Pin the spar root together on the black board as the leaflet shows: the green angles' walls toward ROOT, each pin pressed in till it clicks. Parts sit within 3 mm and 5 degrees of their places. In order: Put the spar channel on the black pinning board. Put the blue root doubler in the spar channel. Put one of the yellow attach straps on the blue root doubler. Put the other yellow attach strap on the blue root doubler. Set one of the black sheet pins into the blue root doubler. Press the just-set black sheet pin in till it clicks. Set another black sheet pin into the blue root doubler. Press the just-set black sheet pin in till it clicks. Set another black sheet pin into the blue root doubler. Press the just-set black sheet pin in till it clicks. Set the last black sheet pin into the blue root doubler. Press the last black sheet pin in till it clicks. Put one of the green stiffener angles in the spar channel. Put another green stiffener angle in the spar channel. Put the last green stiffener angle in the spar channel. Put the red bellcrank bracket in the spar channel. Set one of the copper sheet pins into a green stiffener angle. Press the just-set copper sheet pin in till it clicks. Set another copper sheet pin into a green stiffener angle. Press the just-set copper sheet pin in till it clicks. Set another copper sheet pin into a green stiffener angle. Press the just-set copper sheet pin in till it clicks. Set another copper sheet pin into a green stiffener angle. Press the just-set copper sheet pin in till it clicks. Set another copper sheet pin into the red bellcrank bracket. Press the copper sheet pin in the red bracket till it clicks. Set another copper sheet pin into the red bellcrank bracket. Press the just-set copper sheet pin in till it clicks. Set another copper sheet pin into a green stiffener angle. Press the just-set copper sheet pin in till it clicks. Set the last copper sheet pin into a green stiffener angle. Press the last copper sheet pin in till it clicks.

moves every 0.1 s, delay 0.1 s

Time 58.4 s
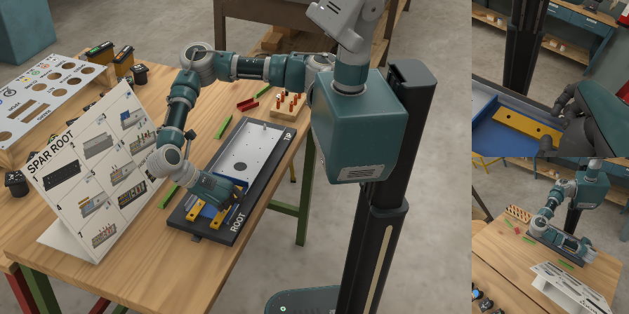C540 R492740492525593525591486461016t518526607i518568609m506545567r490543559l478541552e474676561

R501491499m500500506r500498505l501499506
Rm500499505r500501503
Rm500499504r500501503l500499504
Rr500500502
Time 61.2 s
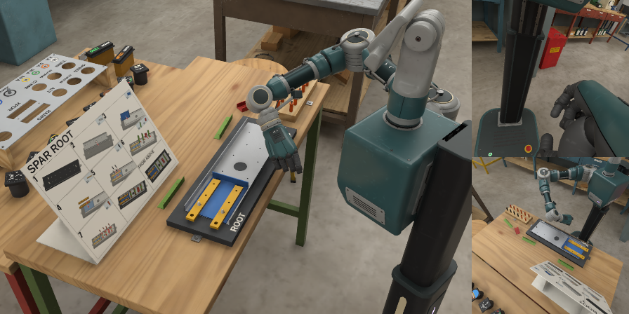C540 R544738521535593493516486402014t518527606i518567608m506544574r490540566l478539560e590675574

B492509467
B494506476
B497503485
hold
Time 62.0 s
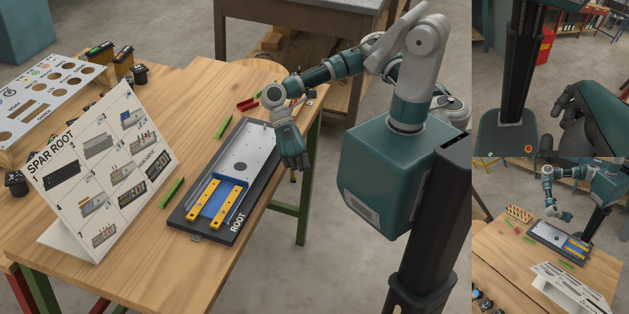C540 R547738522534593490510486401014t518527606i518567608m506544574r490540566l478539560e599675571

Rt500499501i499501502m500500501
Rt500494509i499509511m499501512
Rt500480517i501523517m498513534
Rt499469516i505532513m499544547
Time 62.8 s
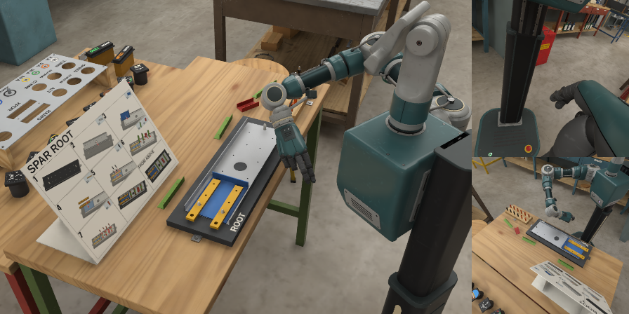C540 R548738521534593491510486401096t516489623i522604625m506603626r490540566l478539560e599675570

hold
hold
R500494511500507501500t499505502i500494501m500495500
R499488525501514502500t499511502i500489501m500489500
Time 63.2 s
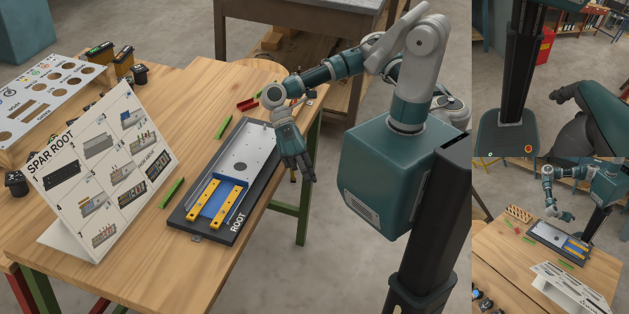C540 R547737523534594489506486401096t515489623i524603625m507606625r490540566l478539560e601675571

R500489536501520503500t500511501i500490500m500488500
R500493541501524504500t500511500m500488500
R499495544502525504500i500494499m500488500e535496502
R499496544503525503500i500490500m500488500e531495501
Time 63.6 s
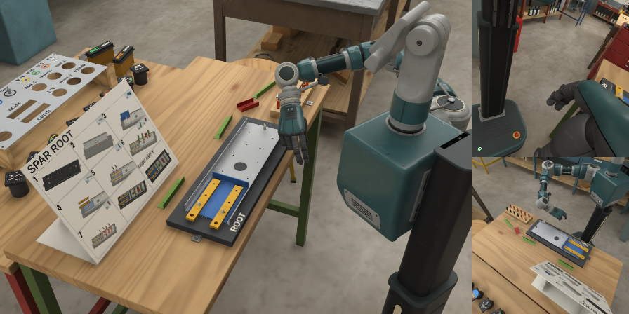C540 R547733541523595481474487404072t515503626i524591626m507590625r490540566l478539560e617673573

R499496543503525503500t500503498i500489500m500488500e529497499
R499497542503526503500t500508500i500489500m500488500e528497498
R499496543503526503500t500512500i500489500m500488500
R499496543504525502500t500512500i500488500m500488500
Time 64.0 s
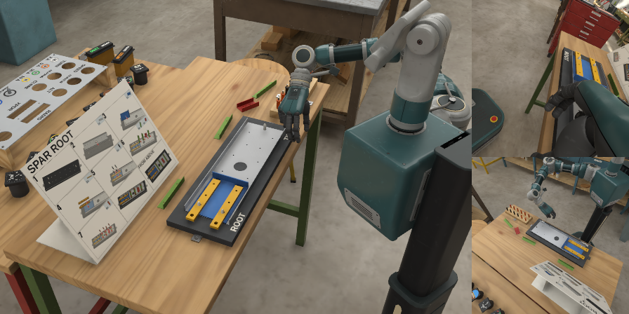C540 R546732560511597478440489421050t515510625i524577626m506574626r490540566l478539560e629672572

R499496542504525502500t500510500i500492500m500494500
R499497541504525502500t500510500i500494500m500496500
R499497542505525501500t500510500i500496500e514496497
R499496542505525501500t501510498i499492498m500493498r500500499l501500499e509492498
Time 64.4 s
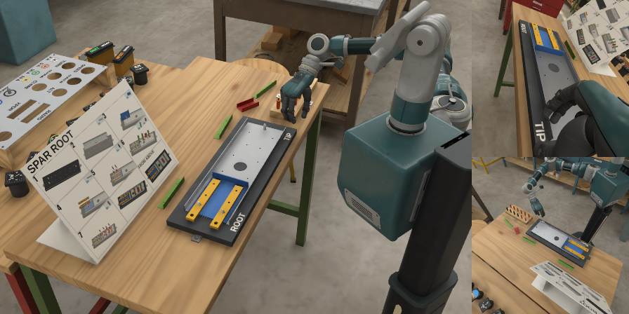C540 R545730580501598481415491449029t515523625i524567626m506567626r490540566l478539560e636671571

R498496542505525501500t500501500i500499500m500499500r500500501l501500500
R498496542505525500500t500504499i500498499m500498499
R498495542505525500500t501517495i499493498m499493497r500500499l500500499
R498496541505526499500t500501500i500502500m500502500r499500500l500500501
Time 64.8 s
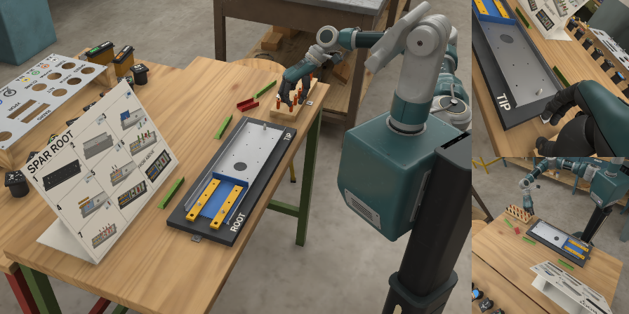C540 R544729599494599488402492484016t515531623i523562624m506563624r490540566l479539559e639669570

R498496542505526499500r499500500l500500501e497492500
R497496541505525499500r500500501l500500501e490489502
R497497541505525498500m500502501
R498499540505524497500
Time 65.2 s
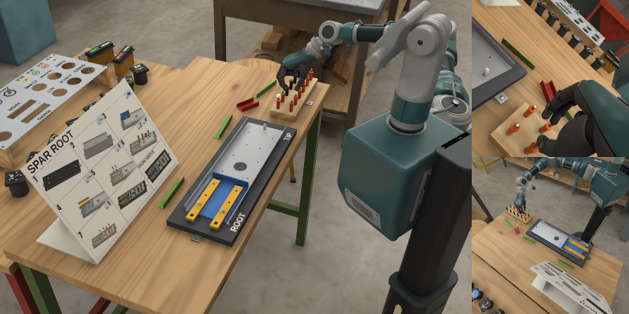C540 R544727621493600498404494526023t515528624i523566625m506566625r490540566l478539560e636664570

R498504530504518498500
R498509517502511499500
R500508506501506499500
hold
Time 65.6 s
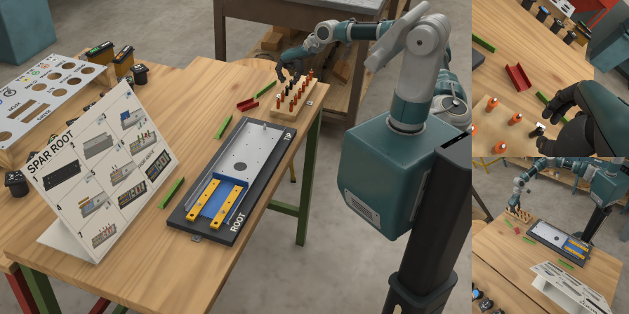C540 R543730629495600501409495540024t515528624i523566625m506566625r490540566l479539560e631663571

hold
R499499498
hold
R499501498e499507500
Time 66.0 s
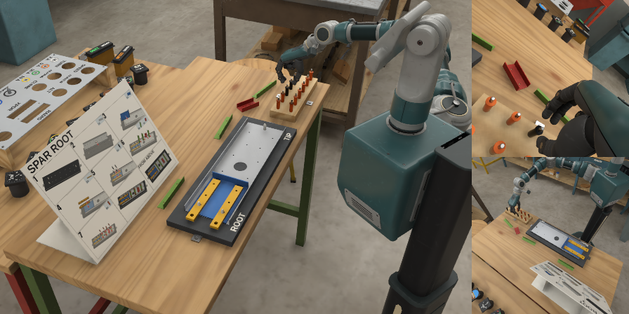C540 R543730629495600501409495541024t515528624i523566625m506566625r490540566l479539560e631663571

R498505498501499500500
R498509499
R498512499
R499515498501500500500
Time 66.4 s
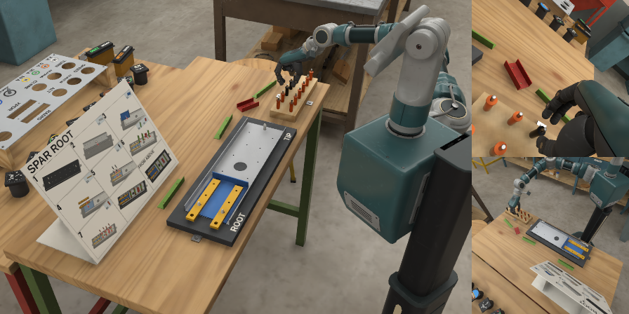C540 R542734629495600502408495540024t515528624i523566625m506566625r490540566l479539560e630666571

R499513499
R500510498
R500504498
R500501498
